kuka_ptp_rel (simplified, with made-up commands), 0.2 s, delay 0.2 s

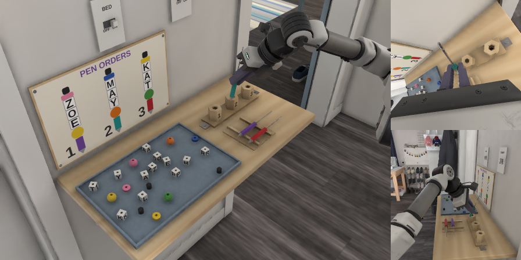R joints 76 76 -70 138 -109 85 -102, 680 -28 116, 59 18 -79, -24 -89 -39, 13. Torso joints 558. Camera 170 684 670, 52 -56 -65, -73 -68 -1

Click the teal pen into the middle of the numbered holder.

PTP_REL {A1 -0.34, A2 1.52, A3 -2.16, A4 0.88, A5 -4.17, A6 0.24, A7 -3.37}
GRIP(7.9)
